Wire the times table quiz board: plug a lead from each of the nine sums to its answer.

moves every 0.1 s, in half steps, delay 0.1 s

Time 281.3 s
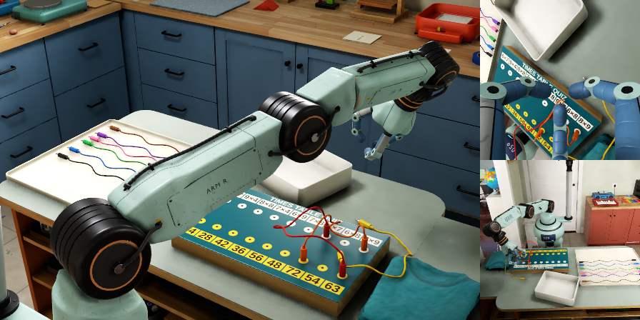C530 R568675563461587530569550447024t500480633i517510632m482510633e520626496

hold
hold
R500514496497502499500t500506500i496497500m504497500
R498530488493506499500
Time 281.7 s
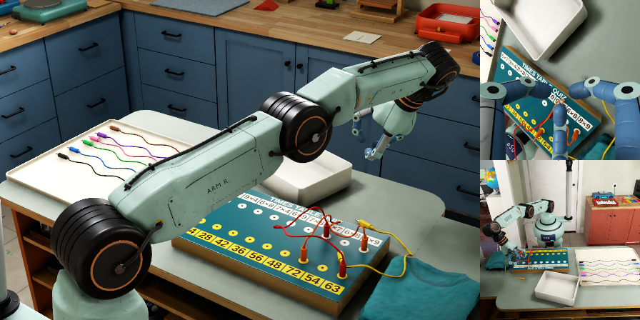C530 R568675563461587530569550447024t500480633i517510632m483510633e520626496

R494550481488510500500i496497500m505497500
R493570474485514497500t500501499i498499499m503499499
R493586470480518497500t500503498i495498497m505497497
R493592467479520495500t500500499i498499499m502499499
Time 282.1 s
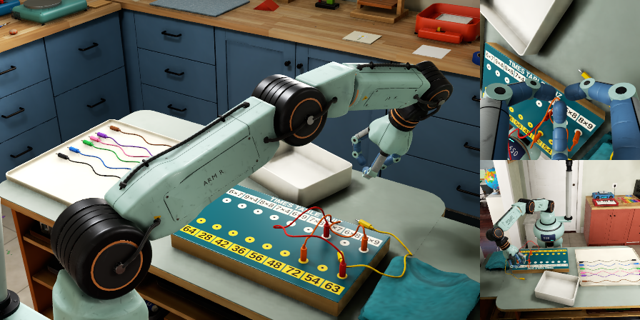C530 R567688558464590525564543436013t500486632i513507632m488507632e518618495

R495588471482516496500t500502499i496498498m504498498
R494580476486512496500t500499502i501501502m498501502
R497570486491508496500
R499556494495506498500t500499501i502501502
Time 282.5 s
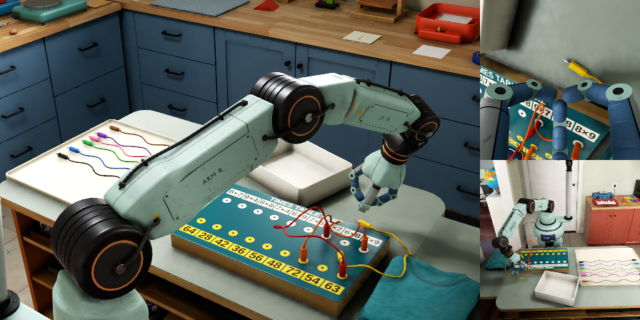C530 R566707552468593518557534425009t500487632i510506631m490506632e517617496

R499540498
R500524500
R500510500
hold
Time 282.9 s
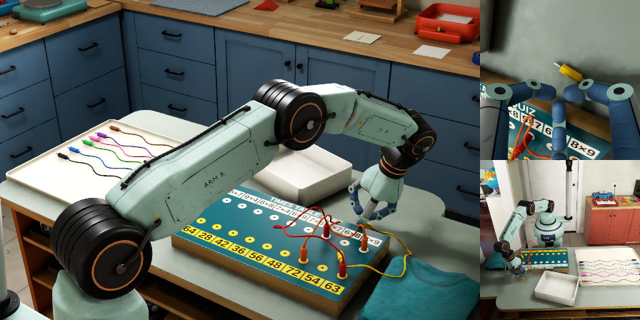C530 R566714552469594517556532423011t500486633i512507633m488505632e518621496

Rm500502501
hold
Rm500503501
R497508506502498499500
R496508509502496499500
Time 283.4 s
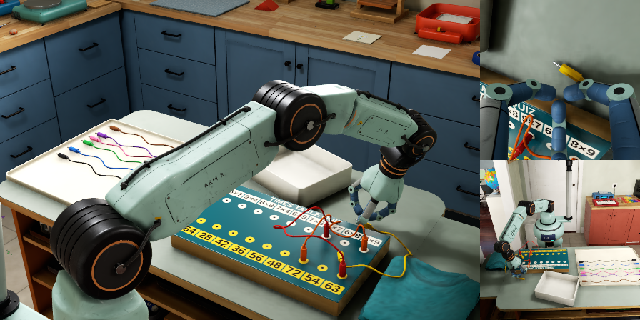C530 R566714552469594516556532423011t500486632i512507633m488506632e518621496

R500502500500500500500m501503501
R503502496m501502501
hold
hold
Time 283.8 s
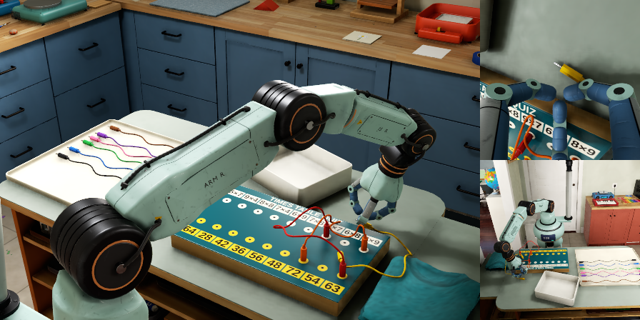C530 R565714552469594516556531423011t500486632i512507633m488507632e518621497

hold
hold
R508504507
R516506512
R519506517
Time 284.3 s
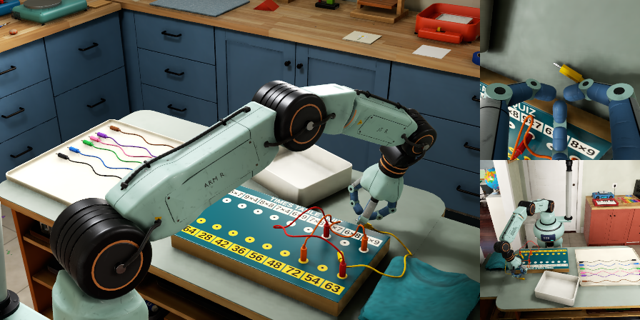C530 R566714552469594516556531423012t500486632i512507633m488508633e518622497

R520506519m500499500
R520506519
R521508518
R522506520m500499500
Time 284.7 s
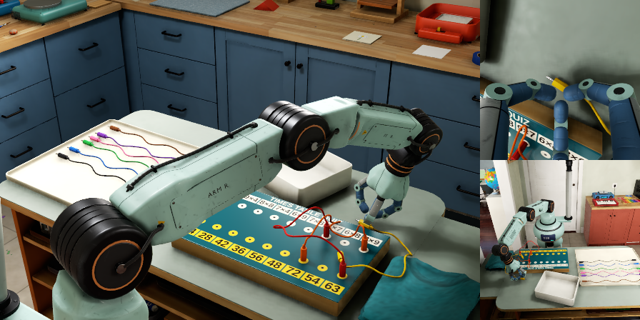C530 R570715556469594516556531423012t500486632i512507633m488508633e520633498

R514504513
R505502504e504554498
hold
hold
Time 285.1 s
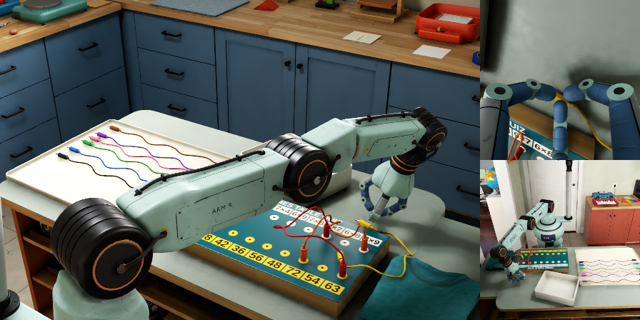C530 R573716559469594516556531423011t500486632i512507633m488507633e522650498

hold
R496496497501492493500t500488501i511506500m490505500
R493490495499480487500t500487501i512507500m488506500
R488486486499468478500
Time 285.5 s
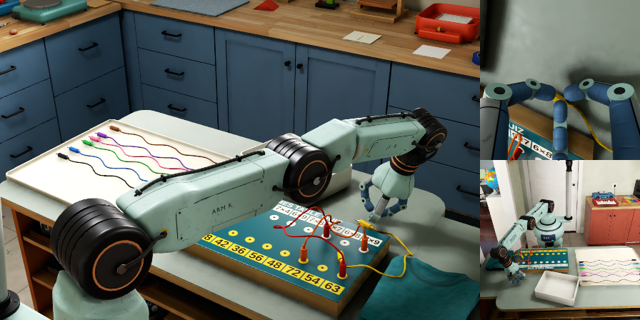C530 R573716559471594516558531425016t500483633i514508633m487508633e521644499

R489492481498454471500t500496499
R491494475494446469500
R496506472492446468500
R500512475492454473500
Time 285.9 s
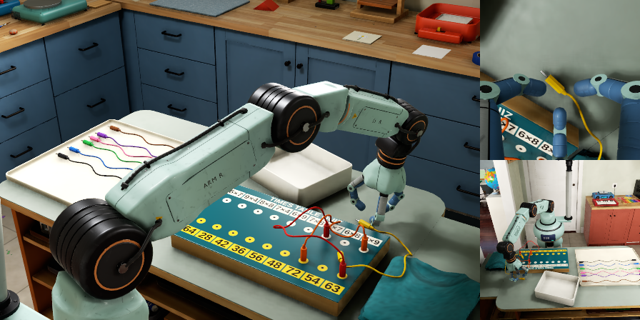C530 R572714554486599507584516448038t500473633i523514633m477513633e515622500

R499518482493468483500
R500522488494482489500
R501524497
R501522502
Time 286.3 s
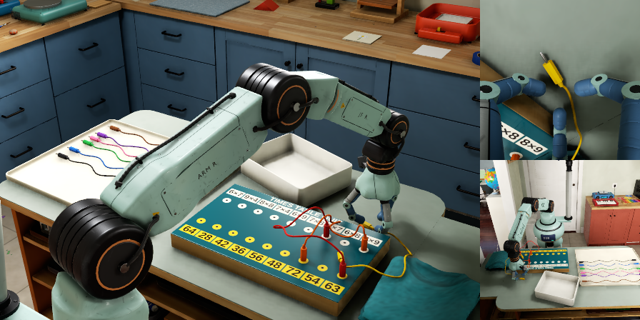C530 R572718550500600500596501471038t500473632i524514633m476513633e512615501

R506518506
R512510509
R518504515
R521502518
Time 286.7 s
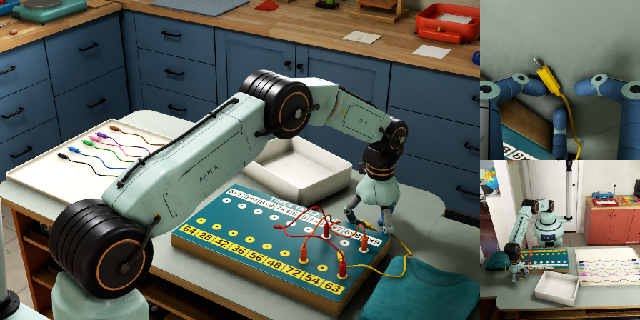C530 R573722551500600500596500471038t500473632i524514633m476513633e513619502

R522498520t500503500i498499500m503499500
R517492514t500506500i496497500m505497500
R509484509501500502500i496497500
R501480506507510508500t500504500i496497500m504498500
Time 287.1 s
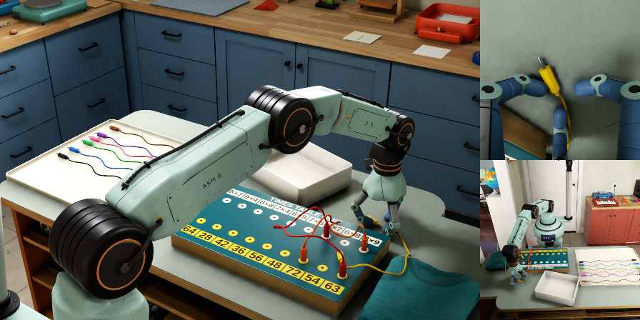C530 R578721555500600500596500471031t500477632i521512633m479512633e515627503

R493482508516524516500t500498500i499500499m502499499
R491486512523536526500t500501499i496498498m504498498
R491492516528546535500t500499500i499500500m501499499
R490496519528550542500t500502499i497498499m503498498
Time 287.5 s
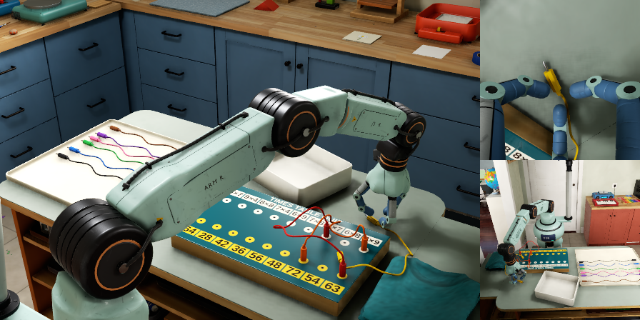C530 R576717557489599511589515457026t500478632i519511632m482510632e517627501

R492498518525548546500t500500501i500500501m499500501
R494502515519534535500t500501500i499499500m502499500
R498504508512520521500t500501501i501501501m499501501
R497502504505508509500
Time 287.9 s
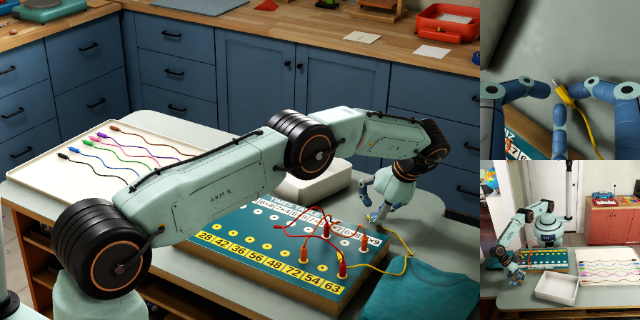C530 R574717562469589535562546437023t500479632i517510632m484509632e523635495

R498502501502502504500
hold
hold
hold
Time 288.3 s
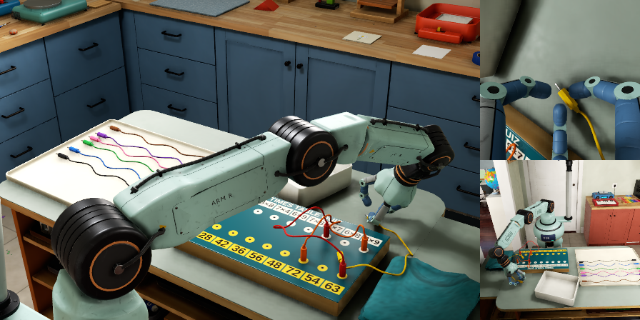C530 R573717562466586538557551435024t500480633i517510632m483510632e523637495

R500500496500504500500
R500500491499512498500
R500500488499516498500
R499500489500518500500
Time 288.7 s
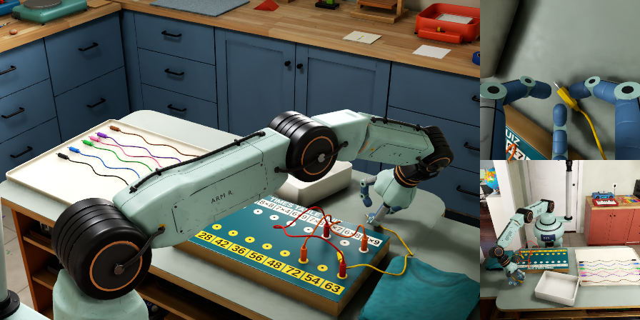C530 R574717561468586539555550433024t500480633i518510632m483510632e523633494

R498502492498522501500
R498504496497522499500
R497506499
R500508500
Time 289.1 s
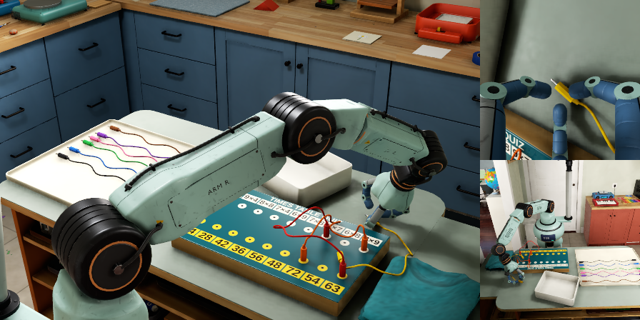C530 R573717560475587543544550425024t500480633i518510632m483510632e521624493

R503512501500500500500
R501510502
R500508500
R499508498
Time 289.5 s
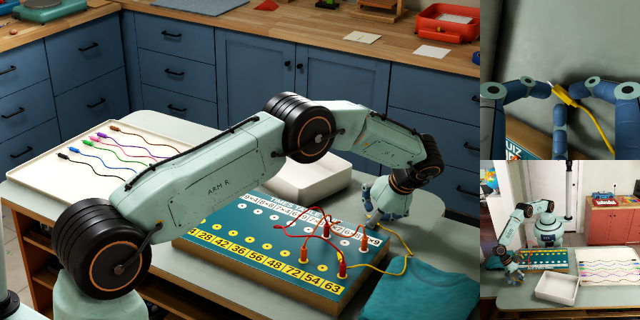C530 R574719560475587543543550424024t500480633i518510632m483510632e521625493

R500508500
R500506500
R500506500
R500508500
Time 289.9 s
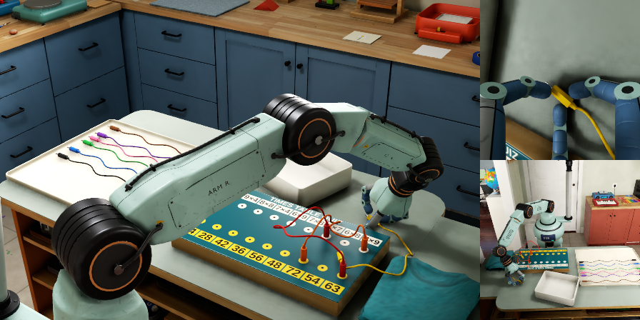C530 R573721560475587543543550424024t500480633i518510632m483510632e522626494

R500500500
hold
hold
hold
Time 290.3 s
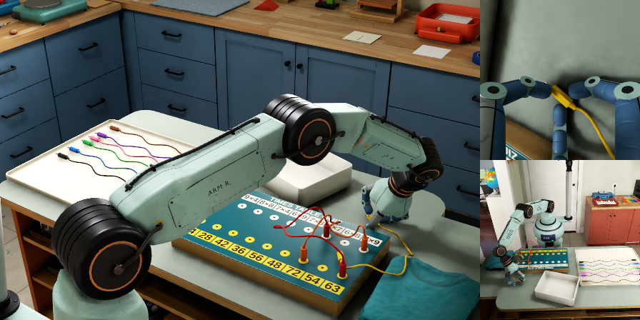C530 R573721560475587543543549424024t500480633i517510632m483510632e522626494

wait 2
R500502500t500504500i497498501m502499501
Rt500502499i498499499m502499499
Rt500505497i493496496m507496496
R500502500t500509495i489494492m512493492
Rt500510494i487493491m513493491
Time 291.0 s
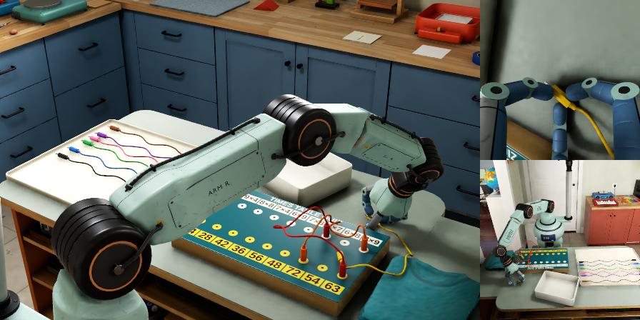C530 R573721560475587543543549424015t500484631i513507630m487507630e522627494

Rt500507496
Rt500503500i487495492m512495492
Rt500500503i487496492m513496492
R500496500t500498504i487497491m514497491
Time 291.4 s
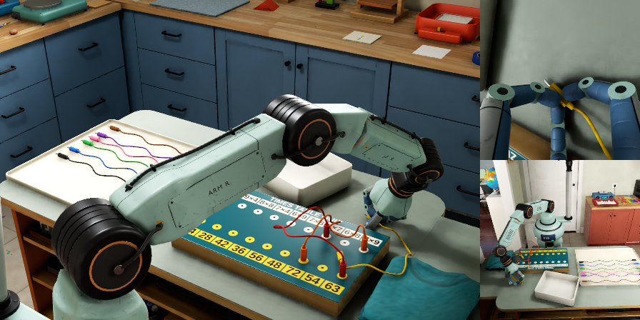C530 R573721560475587543543550424008t500492626i513505631m487504631e522627493

R500492500m514498491
R500488500t500498503i488499492m512500492
R500484500t500498503i490499493m511501493
R500482500t500498502i491500494
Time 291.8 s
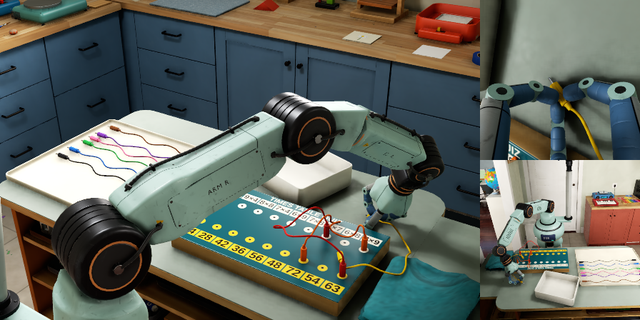C530 R573719560475587543543550424009t500490629i513506631m487504631e521626493

R500484500t500497502i492500495m509502494
R500490500i492500495m508502495
Rt500501499i495497497m505500498
Rt500503497i494496496m506497496
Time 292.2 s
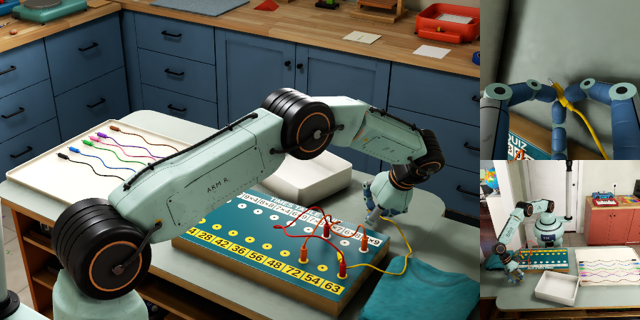C530 R573717560476587543543549424011t500487631i513507631m488506631e521623493

Rt500504497i493496495m507496495
Ri492497495m508497495
R500496500m508497494
R500490500t500501500
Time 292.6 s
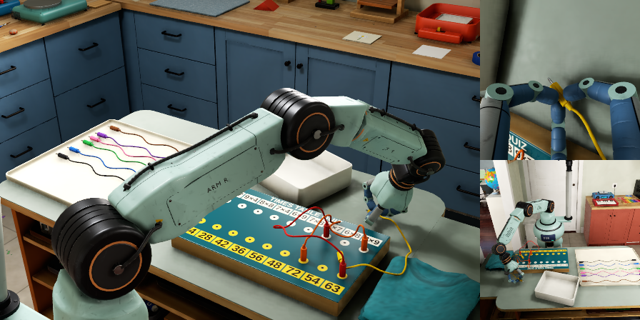C530 R573717560475587543543549424009t500490628i513506631m488505631e521623493

R500480500
R499466498t500500501
R496452493503502501500
R494438485
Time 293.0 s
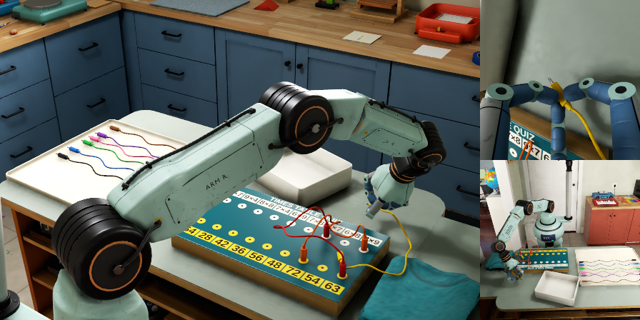C530 R573711560476587543543550424009t500489629i513506631m488504631e520620493

R491424475505502502500i492498495
R488414466508504502500t500500501
R485404456509506504500m508498494
R480398447509508504500
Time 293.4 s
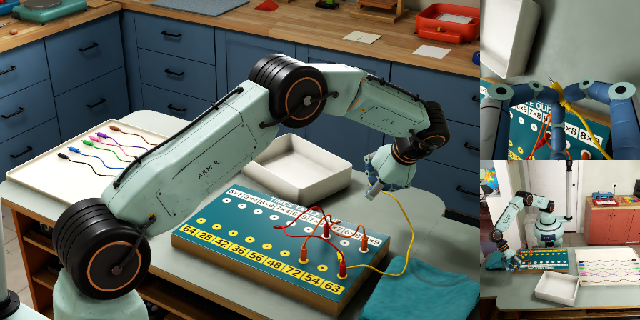C530 R571693554476584548540554426009t500489629i513506631m487504631e516606488

R479400441512508505500t500500501m508498495
R477396437515508506500
R475400438515508506500t500499501i493499496m508499495
R472400440513508507500m507499495
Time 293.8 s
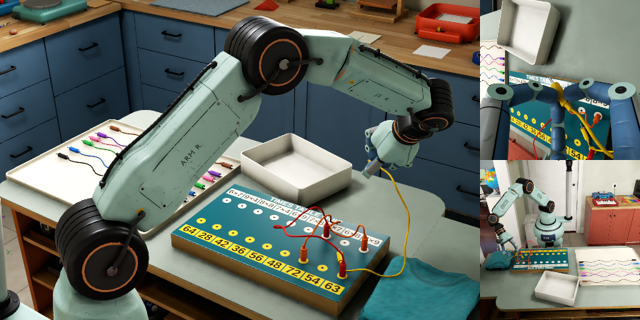C530 R567670541477578558533562429010t500489630i513506631m487504631e508587477

R471402443513508507500
R469406448513506507500i494499496
R466408450516506507500t500501500i493498496
R464410451516506507500m508499495
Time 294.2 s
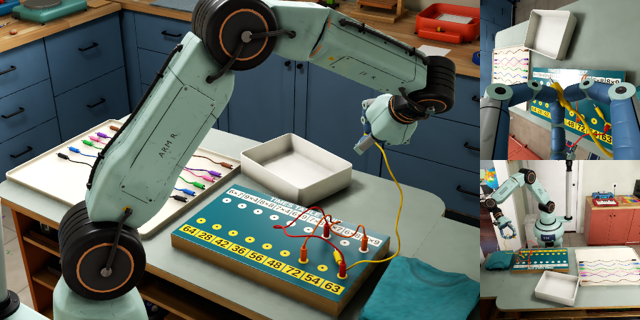C530 R560649529478571567526571434010t500488630i513506631m487504630e496573468

R464412456514506508500t500501499i493498495
R467416461511506508500
R470416466510506506500
R476418472510504506500
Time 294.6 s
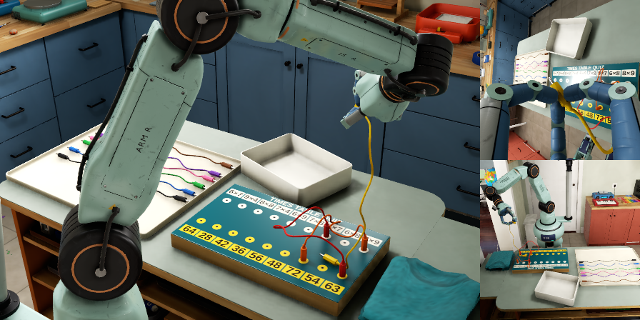C530 R553629520479562575519578441010t500488629i513506631m487504630e484565461

R479422478507502505500t500501500i492497495m509498494
R484424484506500503500i491497494
R490424490504500503500
R495426496
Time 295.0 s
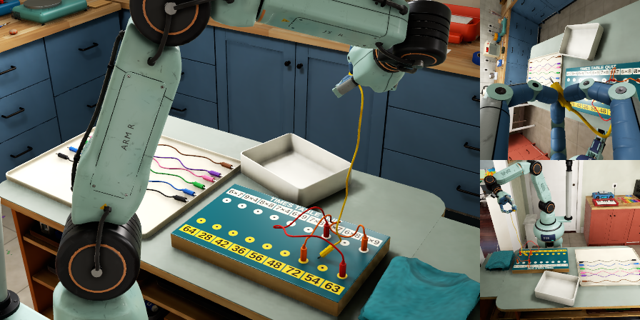C530 R549611515479558579515582445010t500489629i513506631m487504630e476561458

R497428499
R497430499
R499430498
R499438498
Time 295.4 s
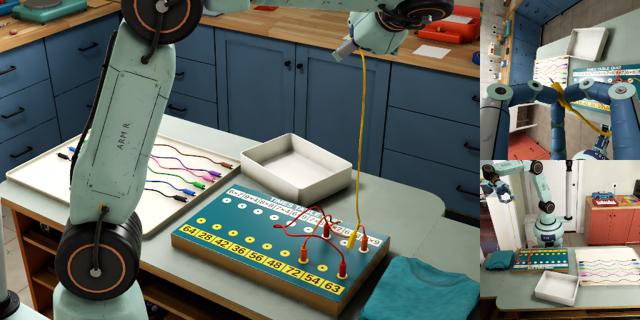C530 R548595514479558579515582444010t500489629i513506631m487504630e473560457

R498446501
R498456501i492497495
R500466500
R500478500t500500501
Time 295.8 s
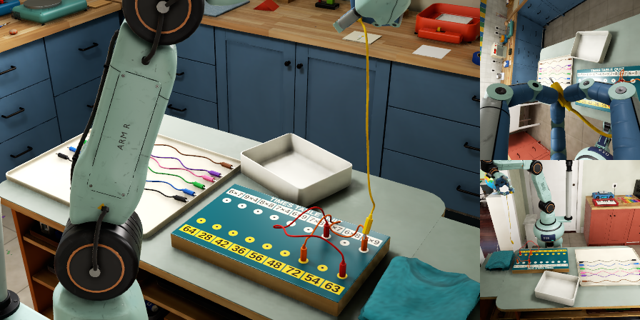C530 R548583514479558579515582444010t500489629i513506631m487504630e474560457

R500486500m510499494
hold
Rm509499494
hold
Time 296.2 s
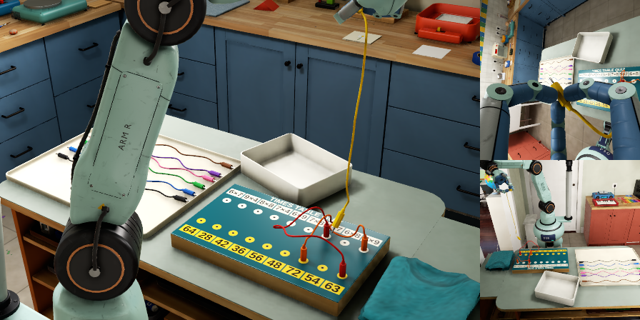C530 R548581514478558579515582444010t500488630i513506631m488504630e475560457

Ri492498495
Ri493498495
hold
Rm508499495
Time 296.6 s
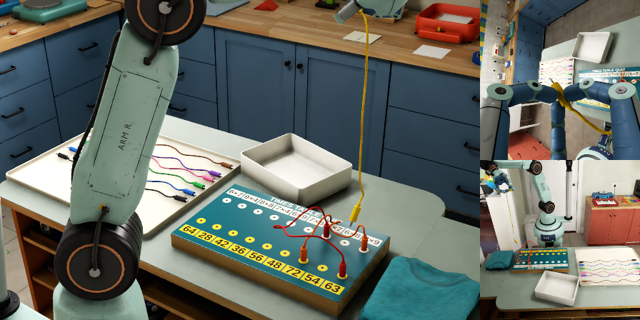C530 R548581514478557579515582444010t500488630i513506631m488504630e475560457

hold
hold
hold
hold
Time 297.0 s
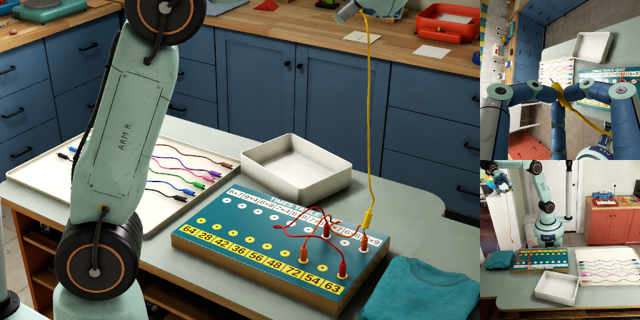C530 R548581514478557579515582445010t500488630i513506631m488504630e475560457

hold
hold
hold
hold
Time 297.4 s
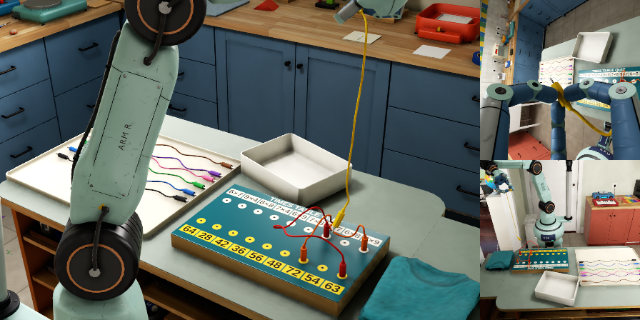C530 R548581514478557579515582445010t500488630i513506631m488504630e475560457

hold
hold
hold
hold
